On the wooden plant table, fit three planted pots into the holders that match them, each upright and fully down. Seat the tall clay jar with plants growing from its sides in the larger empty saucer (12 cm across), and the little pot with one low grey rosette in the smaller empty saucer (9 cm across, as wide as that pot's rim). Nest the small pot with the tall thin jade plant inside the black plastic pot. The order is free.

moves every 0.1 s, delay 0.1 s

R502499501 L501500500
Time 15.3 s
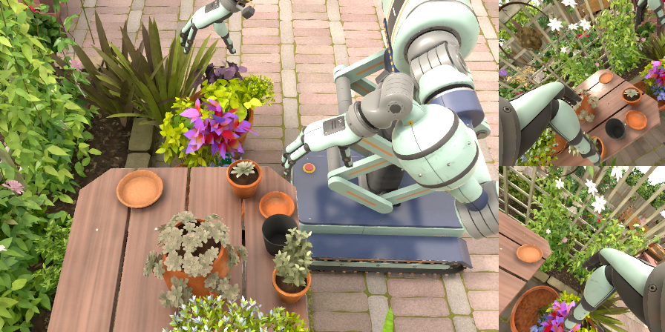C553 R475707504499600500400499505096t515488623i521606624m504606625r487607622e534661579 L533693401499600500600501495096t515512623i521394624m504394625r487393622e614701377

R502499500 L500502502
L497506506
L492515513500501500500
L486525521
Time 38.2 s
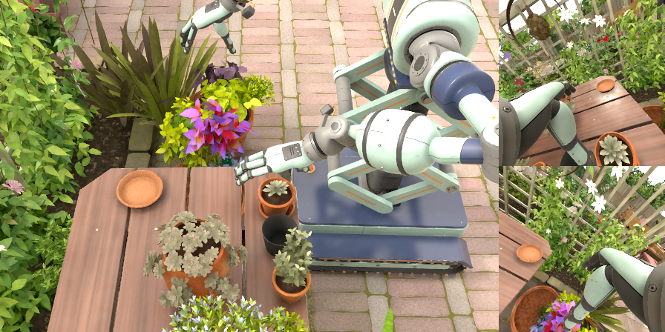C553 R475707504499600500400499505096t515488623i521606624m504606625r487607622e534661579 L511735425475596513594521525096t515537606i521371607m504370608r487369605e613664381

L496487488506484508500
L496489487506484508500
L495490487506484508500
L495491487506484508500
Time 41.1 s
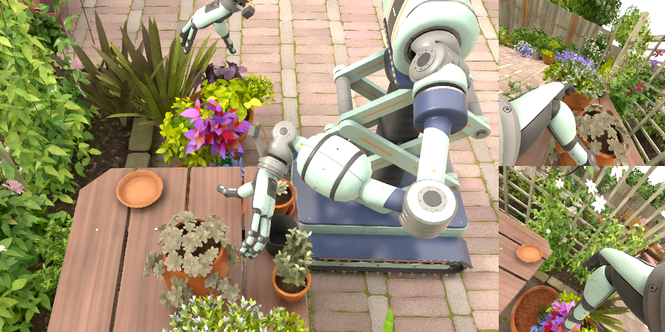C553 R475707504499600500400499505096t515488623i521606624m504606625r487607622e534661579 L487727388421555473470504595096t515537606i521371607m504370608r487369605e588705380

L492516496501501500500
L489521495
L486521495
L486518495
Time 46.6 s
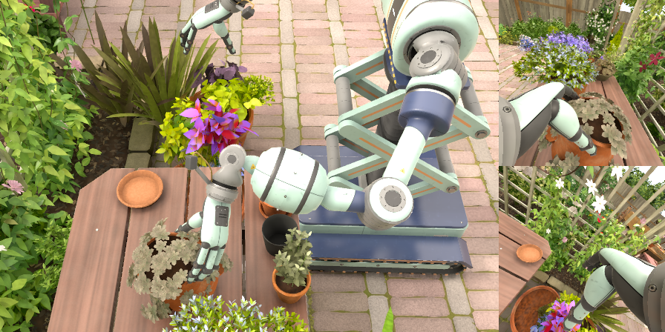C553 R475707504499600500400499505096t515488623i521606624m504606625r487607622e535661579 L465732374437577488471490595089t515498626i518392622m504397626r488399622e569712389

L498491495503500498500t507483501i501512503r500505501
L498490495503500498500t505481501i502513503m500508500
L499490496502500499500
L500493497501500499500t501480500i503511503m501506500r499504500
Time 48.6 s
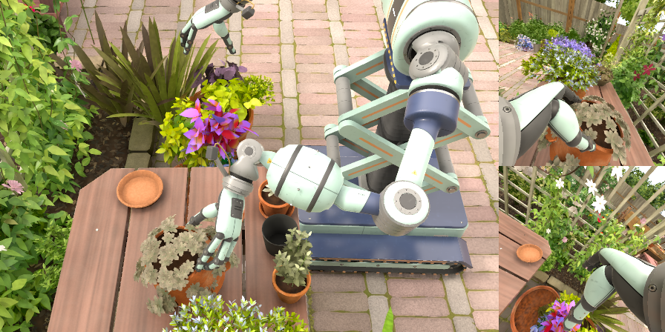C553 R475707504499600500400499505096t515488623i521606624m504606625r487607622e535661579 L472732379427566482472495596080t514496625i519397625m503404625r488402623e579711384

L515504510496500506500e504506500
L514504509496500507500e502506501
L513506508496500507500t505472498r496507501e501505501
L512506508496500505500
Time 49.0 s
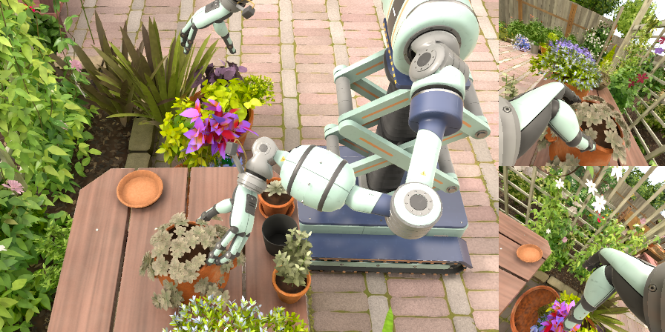C553 R475707504499600500400499505096t515488623i521606624m504606625r487607622e535661579 L477734383421557478472499596080t514496625i519397625m503404625r488402623e584710382

L510505507497500504500
L507502504498500503500
L505501502499500502500
hold
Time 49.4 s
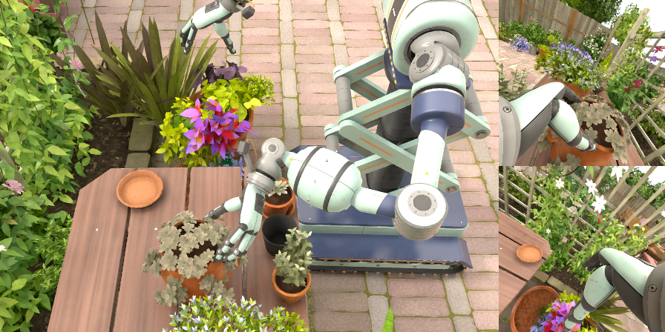C553 R475707504499600500400499505096t515488623i521606624m504606625r487607622e535661579 L480736385418553476472502596080t515496625i519397625m503404625r488403623e586710382

hold
hold
hold
L501499500500500500500t502486500i502505501m501503500r498503500
Lt501500500i500499500m500500501r500500501
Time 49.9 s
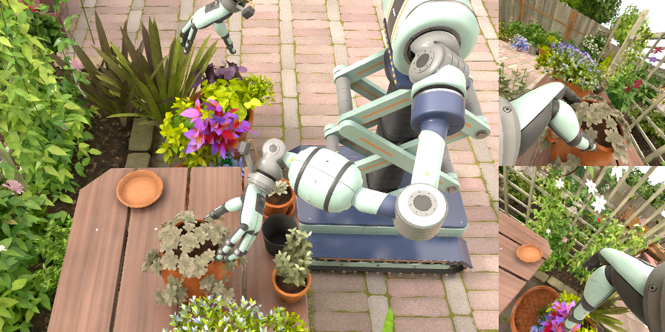C553 R475707504499600500400499505096t515488623i521606624m504606625r487607622e535661579 L480736385418553476472501596080t515496625i519397625m503404625r488403623e586710382

Lt500501500m500499500r500499500
Lr500499500
Lt501500501i501498500m500499500r500499500
Lm500498500r500498500
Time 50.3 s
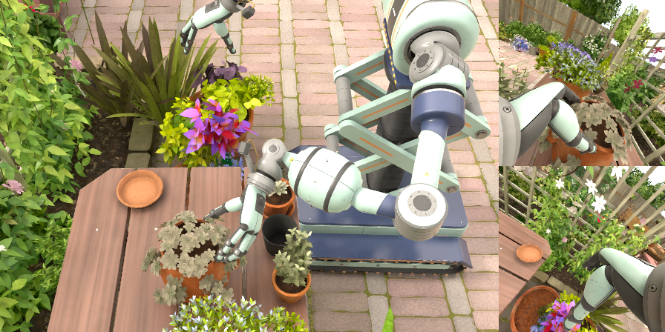C553 R475707504499600500400499505096t515488623i521606624m504606625r487607622e535661579 L480736385418553476472501596084t513498625i517396625m502403625r488402623e586710382

Lt502504500i502494497m500494500r500494499
Lt503513497i503489494m501490499r500489496
Lt503520494i503487492m501488497r500487494
Lt502522491i502488492m501488495r499487493
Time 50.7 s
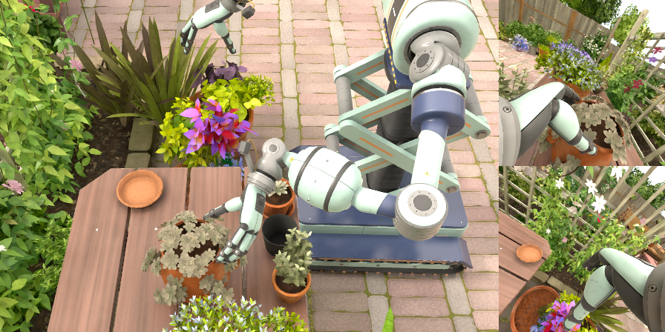C553 R475707504499600500400499505096t515488623i521606624m504606625r487607622e535661579 L480736385418552476473502596094t514503625i519391622m503397625r488396622e586710382

Lt500515493i501490493m501489494r499487492
Lt498510494i500490493m501489493r500488491
Lt497509494i500491492m500490492r500488490
Lt500510491m500490492r500492494
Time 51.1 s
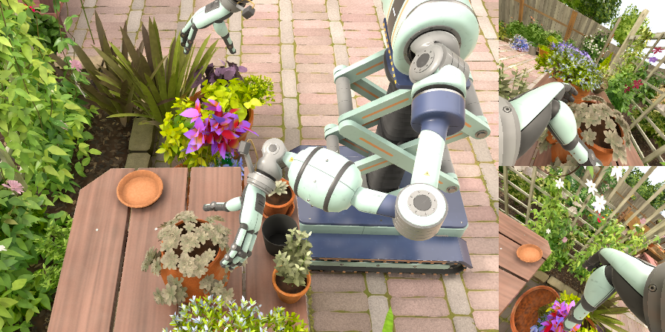C553 R475707504499600500400499505096t515488623i521606624m504606625r487607622e535661579 L480736385418553476472502596096t515526616i521375611m504381618r488377611e586710382

Lt501508493i500497497m500490492r500494495
hold
Lt500502497r500498498
hold
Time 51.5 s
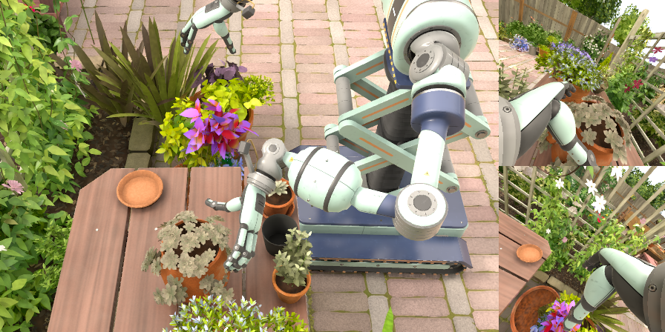C553 R475707504499600500400499505096t515488623i521606624m504606625r487607622e535661579 L480736385418553476472502596096t515535608i521370607m504371609r487370605e586710382

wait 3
R501497500
R501494500e497502496 L502500499e492505505
R502491500e497498496 Le492502505
R502488500e498494496 Le492500505
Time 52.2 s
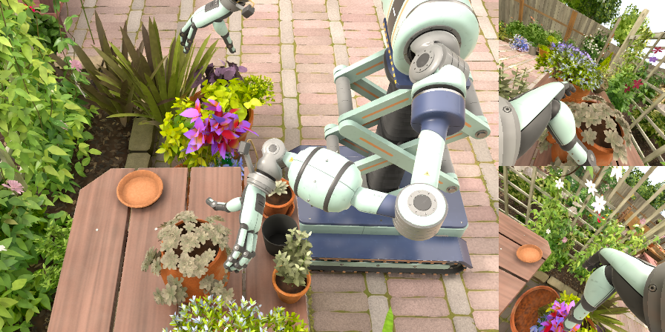C553 R475705504499600500400499505096t515488623i521606624m504606625r487607622e534659579 L480736385419553476472501596096t515536606i521370607m504369608r487369604e586708382

R502486500e498493496 Le492500506
R501483500e497490496 Le492497506
R502482500e497488497 Le492496507
R502481501e497486497 L502500500e492496507
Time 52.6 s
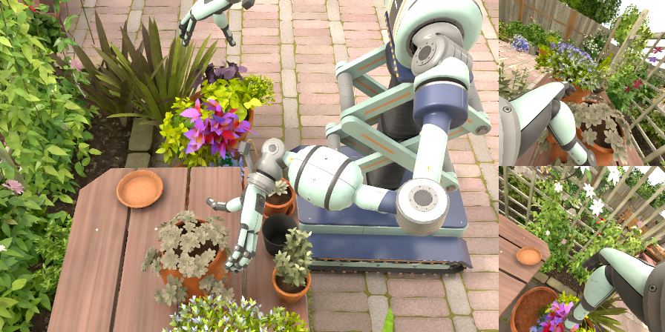C553 R475700504499600500400499505096t515488623i521606624m504606625r487607622e535654579 L480736385419553476472501596096t515536606i521370607m504369608r487369604e586705382

R502479500e498486496 Le491495507
R501478500e498486496 Le491496507
R502479500e498487496 Le492496508
R502480500e497487496 Le492496508
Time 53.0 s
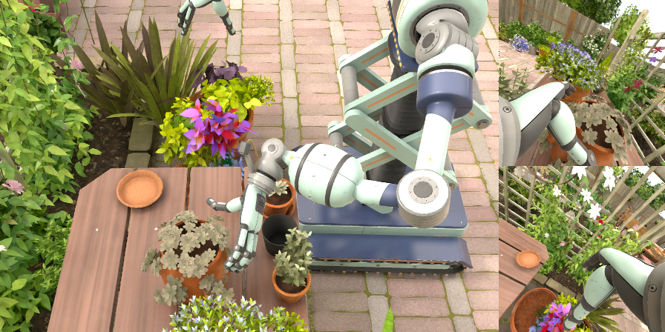C553 R475690504499600500400499505096t515488623i521606624m504606625r487607622e535643579 L480736385418553476472501596096t515536606i521370607m504369608r487369604e585698383

R502482500e497488496 Le492497508
R502484500e498490496 L502499500e492498508
R502486500e498493496 Le492500507
R501488500e498496496 Le492502507
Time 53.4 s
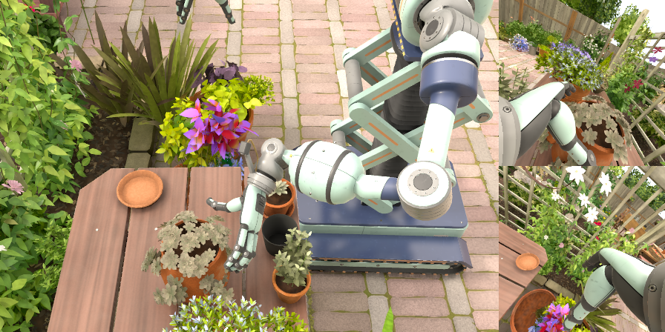C553 R475683504499600500400499505096t515488623i521606624m504606625r487607622e535636579 L480736385418553476473502596096t515536606i521370607m504369608r487369604e585694385

R501491500e498499496
R502494500 L501498500
hold
hold
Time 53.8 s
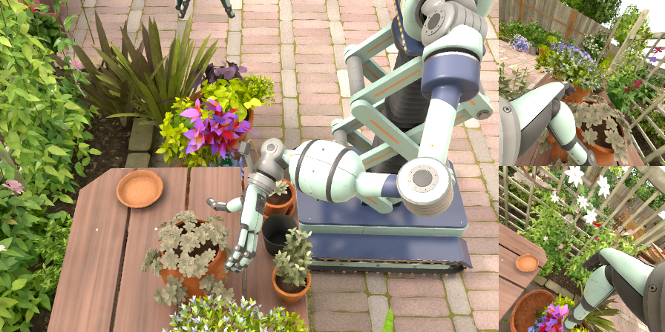C553 R475680504499600500400499505096t515488623i521606624m504606625r487607622e535634579 L480736385419553476472501596096t515536606i521370607m504369608r487369604e585693385

hold
L501499500499499502500
L501501500499499505500
L500504500498498508500e498528513
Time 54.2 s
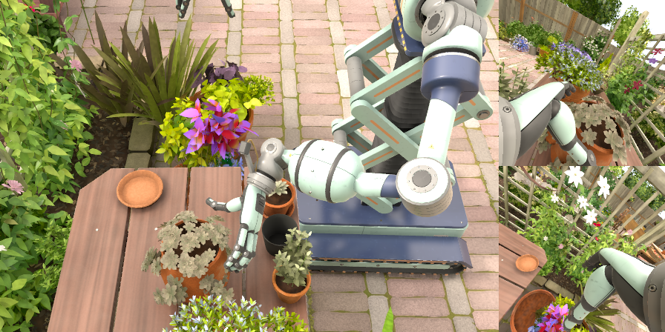C553 R475680504499600500400499505096t515488623i521606624m504606625r487607622e535634579 L480736385417550475472501596096t515536606i521370607m504369608r487369604e585694385

L499505499497496511500e502544521
L500507499497495514500e505555529
L500507499497495516500e506559536
L501508499496495515500e505557541
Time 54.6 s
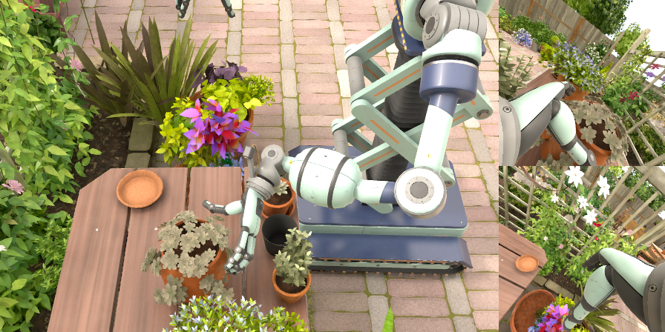C553 R475680504499600500400499505096t515488623i521606624m504606625r487607622e535633579 L478738385411532468466499594096t515536606i521370607m504369608r487369604e589713394

L501506499496496513500e502551544
L501504499498497510500e498538537
L501503499499498506500e494524527
L501500500499499503500
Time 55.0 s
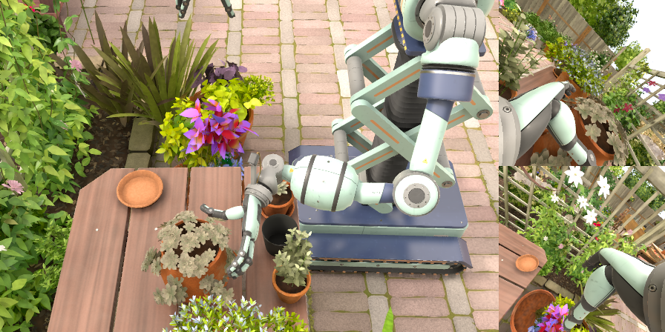C553 R475680504499600500400499505096t515488623i521606624m504606625r487607622e535633579 L478740384409518463462497592096t515536606i521370607m504369608r487369604e593729407

hold
hold
L501499500
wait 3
L501498500
hold
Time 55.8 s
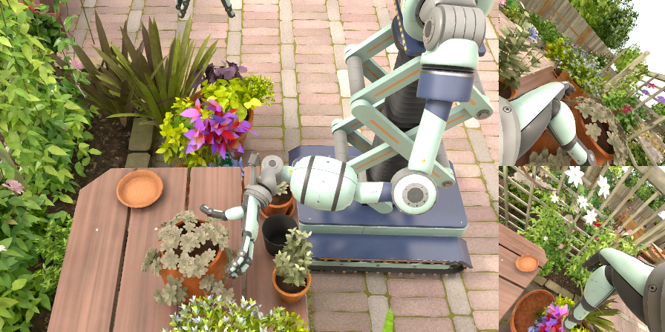C553 R475680504499600500400499505096t515488623i521606624m504606625r487607622e535633579 L478740384409517463462497592096t515536606i521370607m504369608r487369604e593729408

hold
hold
L497500499e488506511
L493501499e484508515
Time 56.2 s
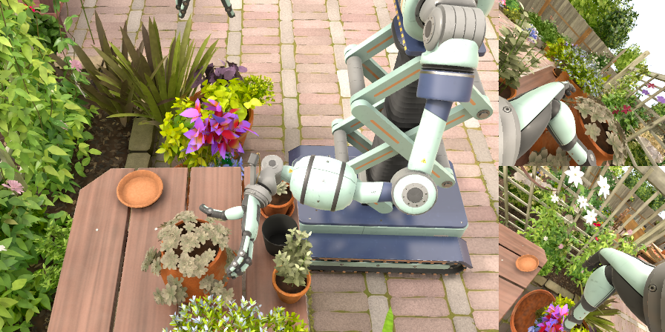C553 R475680504499600500400499505096t515488623i521606624m504606625r487607622e535633579 L478740384409517463462497592096t515536606i521370607m504369608r487369604e593729408

L491502499e482508516
L492501499e483506515
L496501499500499501500
hold
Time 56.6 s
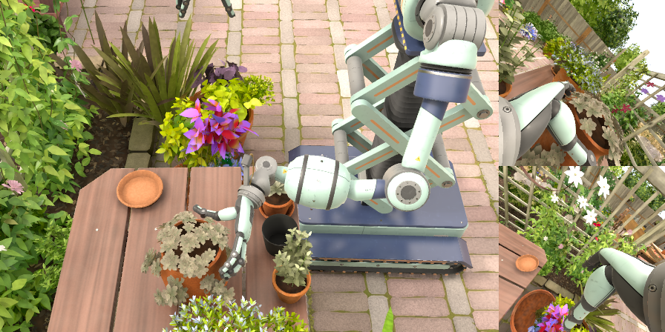C553 R475680504499600500400499505096t515488623i521606624m504606625r487607622e535633579 L474741384409517463462496592096t515537605i521370607m504369608r487369604e590732413

hold
Li500502502m500502502r500502502
Li500505505m500506505r500505504
Lr500505504
L500500498500500500500i500506505m500506505r500505504
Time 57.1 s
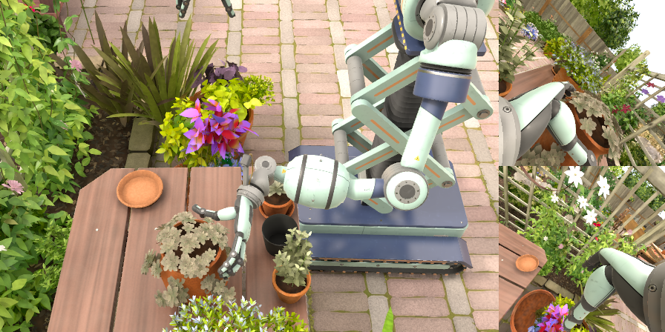C553 R475680504499600500400499505096t515488623i521606624m504606625r487607622e535633579 L474741384409517462461496592096t516537605i521373610m504373612r488372607e590732413

Li500507505m500505504r500499499
Li500506505m500505504
Li500506504m500506504
Li500506504m500506504
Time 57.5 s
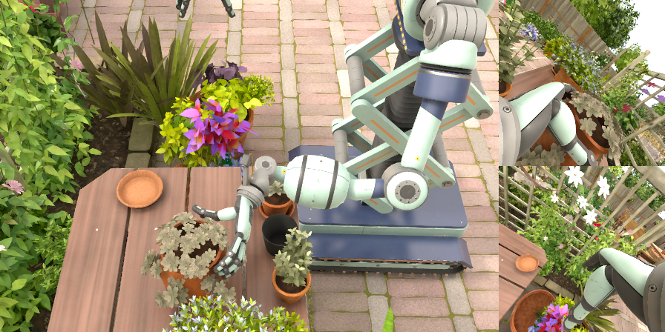C553 R475680504499600500400499505096t515488623i521606624m504606625r487607622e535633579 L474741384409517463461496592096t516537605i521380616m504379617r488371606e590732413

Li500507504m500505504
Lm500505503
Li500501500m500506503
Lt499499501i500502500m500501500
